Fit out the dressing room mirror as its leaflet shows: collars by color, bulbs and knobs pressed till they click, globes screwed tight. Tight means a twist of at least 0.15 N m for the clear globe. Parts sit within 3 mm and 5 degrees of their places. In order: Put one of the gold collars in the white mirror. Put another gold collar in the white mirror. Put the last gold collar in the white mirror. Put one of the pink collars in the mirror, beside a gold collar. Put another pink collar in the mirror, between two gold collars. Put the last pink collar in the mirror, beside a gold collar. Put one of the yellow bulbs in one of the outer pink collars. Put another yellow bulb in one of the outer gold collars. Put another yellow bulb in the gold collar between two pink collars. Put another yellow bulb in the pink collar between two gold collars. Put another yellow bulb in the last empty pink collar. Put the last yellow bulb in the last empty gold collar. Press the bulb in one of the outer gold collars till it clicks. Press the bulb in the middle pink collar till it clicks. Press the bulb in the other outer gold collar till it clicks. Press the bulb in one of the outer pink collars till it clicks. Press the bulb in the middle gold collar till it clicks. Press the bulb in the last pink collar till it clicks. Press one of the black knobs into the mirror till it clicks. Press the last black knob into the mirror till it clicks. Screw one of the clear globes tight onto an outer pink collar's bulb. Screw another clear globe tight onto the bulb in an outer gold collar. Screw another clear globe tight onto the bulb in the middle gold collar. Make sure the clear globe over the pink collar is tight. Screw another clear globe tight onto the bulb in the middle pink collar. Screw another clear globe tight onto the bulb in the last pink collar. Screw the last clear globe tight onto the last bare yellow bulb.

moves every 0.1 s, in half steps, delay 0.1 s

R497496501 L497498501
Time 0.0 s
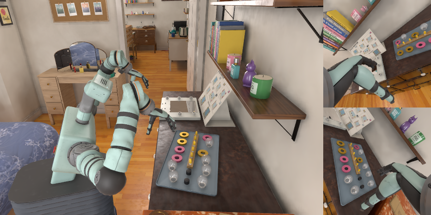C526 R491613432500600500596500529081t513490603i518589604m503590605e452620375 L460606537500600500404500471081t513510603i518411604m503410605e405590591

R496492500 L496494500
R493482500e494484498 L493484500e492484497
R493472500501500498500e486468496 L493472500501500498500e482468495
R490460501e483456494 L491460499e480456494
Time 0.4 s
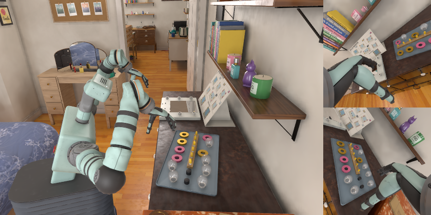C526 R491610432500600500596500529081t513490603i518589604m503590605e451619375 L460604537500600500404500471081t513510603i518411604m503410605e403589591

R493454500e485450498 L491456499e482452495
R494448501e488446500 L494450501e483448494
R496446502498500499500e492446502 L497448501498500499500e484448492
R499450502e490448501 L499450502e485450493
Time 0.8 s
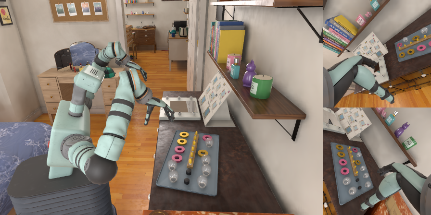C526 R490601432500600501596499529081t513490603i518589604m503590605e447608374 L458595536500600501404501471081t513510603i518411604m503410605e398577589

R499454502e488450500 L499456502e487452494
R497456501501500498500e488452497 L497458501501500498500e490454494
R497456501e489452498 L497458501e490454494
R497456501e490452501 L497456501e490454494
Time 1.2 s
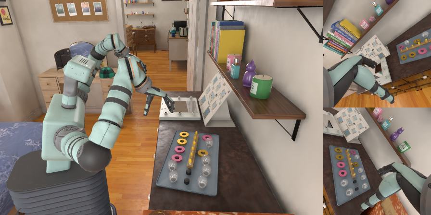C526 R490590432501600501596499529081t513490603i518589604m503590605e444596373 L459584536501600501404501471081t513510603i518411604m503410605e394566587

R498456503e492452502 L496456502e490456494
R499458502e492456502 L498460503e492458495
R499460502e493456500 L499462502e494460494
R499460502e494456501 L499460502e494458494
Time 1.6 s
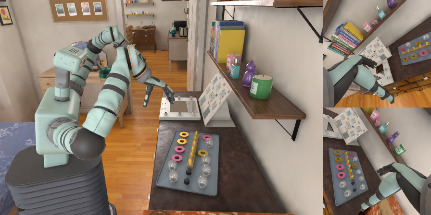C526 R490581432501600501596499529081t513490603i518589604m503590605e441585373 L459575536501600501404501471081t513510603i518411604m503410605e391556586

R496458502500500500500e493454503 L499458502e493456493
R497460501e492454502 L497460501e494458494
R499456502e495454504 L497458501e495458492
R499456502e495456504 L499458502500500500500e495458492
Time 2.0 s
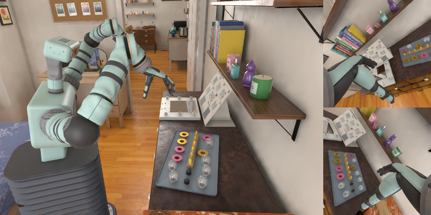C526 R490573432501600500596499529081t513490603i518589604m503590605e439575373 L459566536501600501404501471081t513510603i518411604m503410605e389546584

R499460502e494458501 L501460503e494460494
R499462502e496458502 L501460503e496460495
R499458502500500500500e495454504 L499458502e496458495
R499454502e495452504 L499458502500500500500e495458492
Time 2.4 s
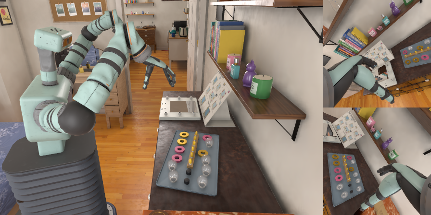C526 R490565432501600500596499529081t513490603i518589604m503590605e438565373 L459558536501600501404501471081t513510603i518411604m503410605e388536583

R498458503e495456504 L498460503499500502500e497462493
R498466503500500500500e496462502 L498466503e498466496
R501474503e496466500 L499474502e498468499
R501482503e497474498 L499484502e500478500
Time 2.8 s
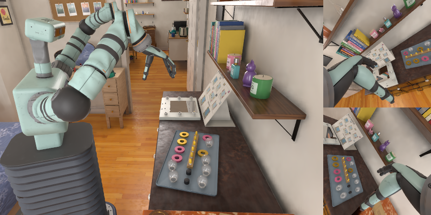C526 R491556432500600500596500529081t513490603i518589604m503590605e436555374 L460550537500600500404500471081t513510603i518411604m503410605e387527581

R499492502 L499492502
L499498502
hold
hold
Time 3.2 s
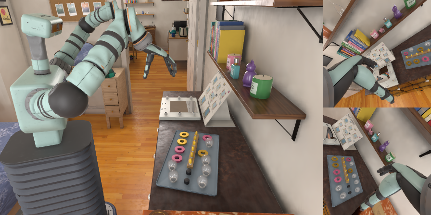C526 R491555432500600500596500529081t513490603i518589604m503590605e435552373 L460549537500600500404500471081t513510603i518411604m503410605e387525582

R496494500
hold
B502501494
B505503484
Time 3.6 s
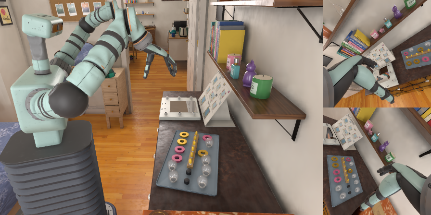C526 R491555432500600500596500529081t513490603i518589604m503590605e435552373 L460549537500600500404500471081t513510603i518411604m503410605e386525581

B509504473
R501496506499500502500 B512505463
B516507453
R499496502 B519509444
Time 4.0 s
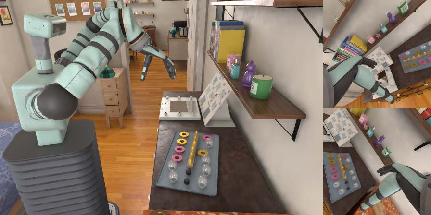C526 R490555423500600500598500520081t513490603i518589604m503590605e430552371 L469549530500600500402500480081t513510603i518411604m503410605e398525582

B521510437
B523510432
B525510427
B526511424
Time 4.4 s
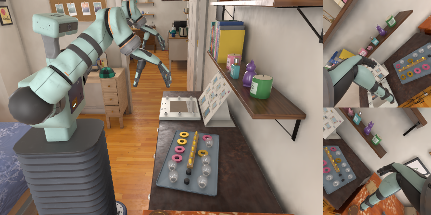C526 R486555407500600500600500503081t513490603i518589604m503590605e416552365 L483549517500600500400500497081t513510603i518411604m503410605e424525579

R498498499 B526511423
B525511424
B525510426
B524510430
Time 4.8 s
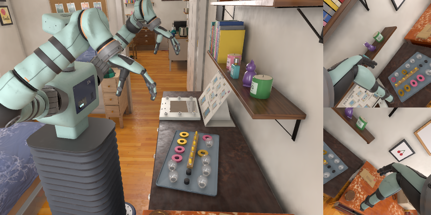C526 R474555385500600500597500477081t513490603i518589604m503590605e398552363 L500549491500600500403500524081t513510603i518411604m503410605e456525568

B521510436
B519508443
B517507451
B513506461
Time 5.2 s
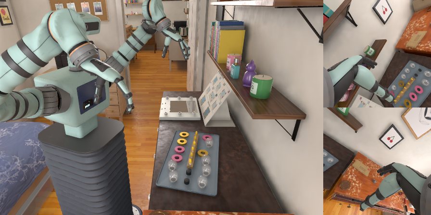C526 R463555372500600500592500460081t513490603i518589604m503590605e382552364 L507549472500600500408500540081t513510603i518411604m503410605e480525554

B509505471
B506503482
B503501492
hold
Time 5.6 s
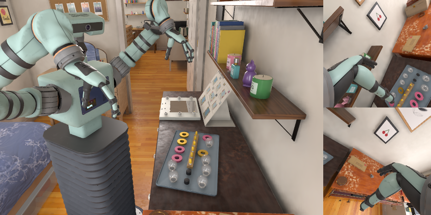C526 R457555366500600500588500452081t513490603i518589604m503590605e375552365 L510549461500600500412500548081t513510603i518411604m503410605e490524545

hold
hold
hold
hold
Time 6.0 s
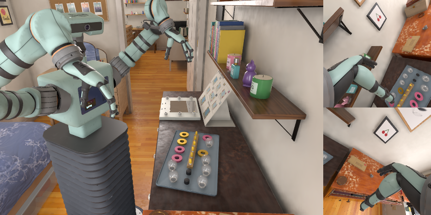C526 R456555366500600500588500452081t513490603i518589604m503590605e375552365 L509549461500600500413500549081t513510603i518411604m503410605e490525545

L501500503
L501508503502500501500
L505522503504500500500e514516492
L512538500507502500500e526528488
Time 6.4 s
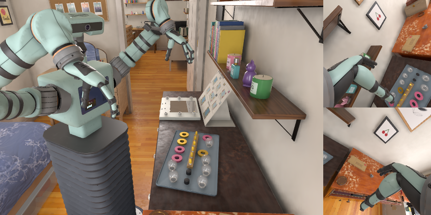C526 R456555366500600500588500452081t513490603i518589604m503590605e375552365 L510550461500600501413499549081t513510603i518411604m503410605e491525545

L517556499509502501500e535540487
L520572498510502499500e540550485
L521586501512502500500e545564486
L520598506511502502500e548578488
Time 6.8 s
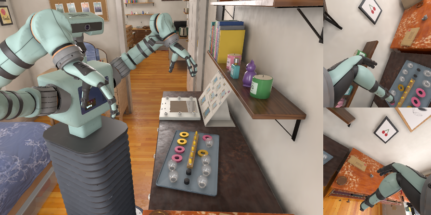C526 R456555366500600500588500452081t513490603i518589604m503590605e375552365 L514565460500600509413496550081t513510603i518411604m503410605e498533542

L518606509509502501500e549592491
L514610511507502500500e544602497
L511612516503500502500e539616501
L509614523501498503500e531628510
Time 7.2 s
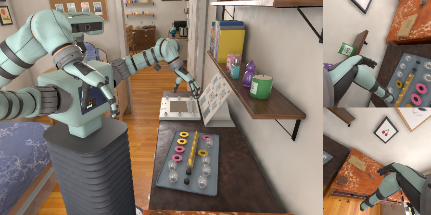C526 R456555366500600500588500452081t513490603i518589604m503590605e375552365 L518589462499599515414492550081t513510603i518411604m503410605e508552541

L508610529499496502500e520632517
L504606535494492501500e506634528
L499602542492486502500e494636536
L498592551491482499500e480632542
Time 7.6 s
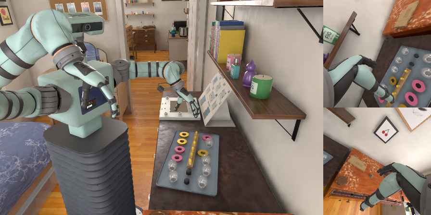C526 R456555366500600500588500452081t513490603i518589604m503590605e375552365 L520614468497599512412492547081t513510603i518411604m503410605e512581545

L498584558491480499500e467626548
L500576564491476499500e456614550
L499568568492472497500e449600550
L497558572495472497500e446586548
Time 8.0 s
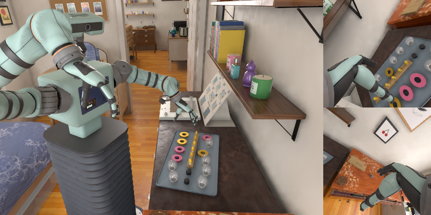C526 R456555366500600500588500452081t513490603i518589604m503590605e375552365 L520632481496600504405495531081t513510603i518411604m503410605e505608556

L495548571498472496500e443572544
L495540568498474496500e445558541
L495532561499478497500e451544535
L494526551502482497500e459534526
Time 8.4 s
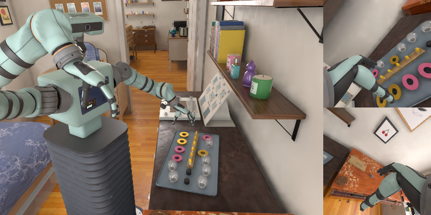C526 R456555366500600500588500452081t513490603i518589604m503590605e375552365 L520641494498600499401498514081t513510603i518411604m503410605e493625567

L495516537502486497500e469522518
L497508524501490498500e482512510
L498502511
L498500503
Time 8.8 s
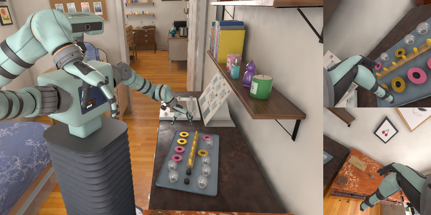C526 R456555366500600500588500452081t513490603i518589604m503590605e375552365 L519646503500600500400500502081t513510603i518411604m503410605e486630572

hold
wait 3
L496496502
L496494502
hold
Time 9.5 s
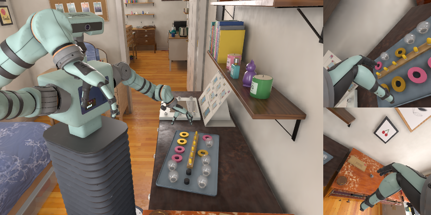C526 R456555366500600500588500452081t513490603i518589604m503590605e375552365 L519646503500600500400500502081t513510603i518411604m503410605e485630572

hold
L499500502m500501500
L499516502500496500500t500497501i500502501
L499536502500492500500t500492502i500505501m500503500
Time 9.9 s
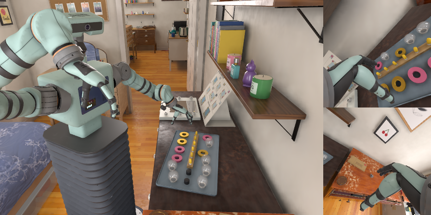C526 R456555366500600500588500452081t513490603i518589604m503590605e375552365 L519646503500600500400500502081t513510603i518411604m503411605e485630572

L502558501500486500500t500497501i500502501m500501500
L503572502500482500500t500501500i500499500
L502562504500486500500t500504499
L499542502498492499500
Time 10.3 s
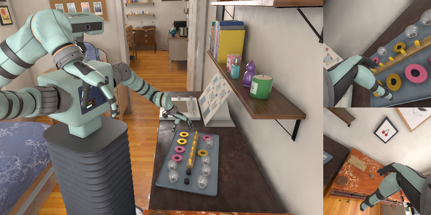C526 R456555366500600500588500452081t513490603i518589604m503590605e375552365 L519658503500600500400500492081t513506605i518413605m503412605e481635572

L499518502
hold
hold
hold
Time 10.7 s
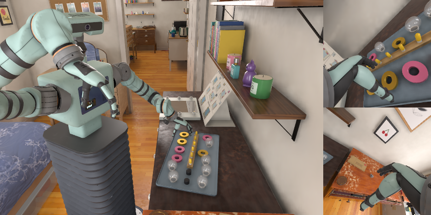C526 R456555366500600500588500452081t513490603i518589604m503590605e375552365 L520664503500600500401500488081t513509604i518413605m503412605e479636572

L499512502t500496501i500505501m500505500
L499528502i500505501
L499534502t500495501i500503500m500505500
L497534501t500495500i500499499m500505500
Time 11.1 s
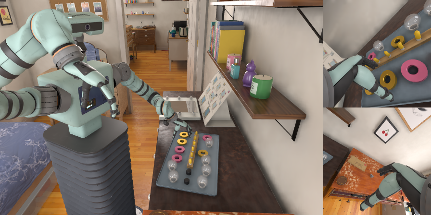C526 R456555366500600500588500452081t513490603i518589604m503590605e375552365 L520667503500600500401500488077t513506604i518418606m503416605e478637573

L499526502t500496500i500497498m500505500
L499516502500500500500t500497499i500496498m500505500
L499508502t500496500i500492498m500505500
Lt500496500m500505500
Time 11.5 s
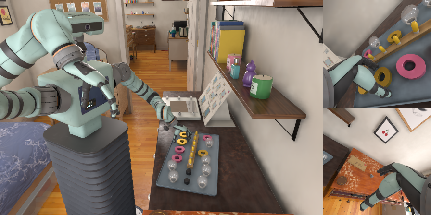C526 R456555366500600500588500452081t513490603i518589604m503590605e375552365 L520674503500600500401500488068t513501605i517421607m504421605e477637573

Lt500495500m500505500
Lt500495500m500505500
Lt500495500m500505500
Lt500495500m500505500
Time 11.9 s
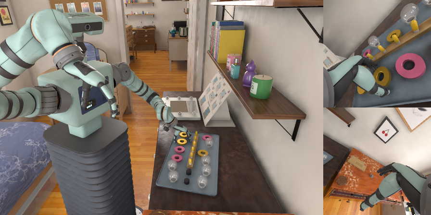C526 R456555366500600500588500452081t513490603i518589604m503590605e375552365 L520674503500600500401500488064t513496605i518413605m504427605e477637573

Lt500496500m500505500
Lt500496500m500505500
Lt499500500m500501500
Lt500494500i500504502m500501500
Lt500487499i500509502m500503499
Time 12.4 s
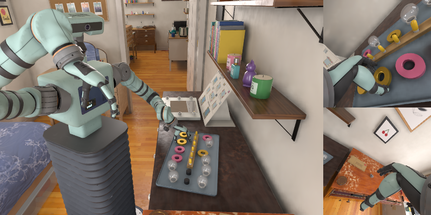C526 R456555366500600500588500452081t513490603i518589604m503590605e375552365 L520674503500600500401500488058t513492605i518413605m504432605e477637573

Lt501483498i500511502m500505498
Lm500507499
Lt500487498i500506501m500511498
Li500504500m501513498
